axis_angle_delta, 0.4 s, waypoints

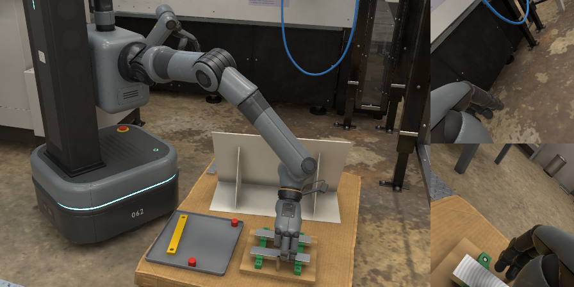R 137 -775 204, -3 1 -100, -80 -60 2, 39, tips 16 19 124, 26 74 125, 6 75 125, -13 40 66. L 553 221 457, 0 0 -100, -100 0 0, 96, tips 17 13 122, 29 -106 123, 6 -107 125, -18 -107 121. Base. Camera -659 -1403 1000, 58 69 -43, 77 -64 1

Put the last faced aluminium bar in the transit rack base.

right position: 9.0 3.3 11.1; rotation: 0.53 0.84 0.11 11.6; gripper: 4.5; thumb: 0.1 -0.3 0.0; index: 0.0 0.4 0.0; middle: 0.0 0.3 0.0; ring: 0.0 0.0 0.0
left position: 0.0 0.0 0.0
base: 0.0 0.0 0.0
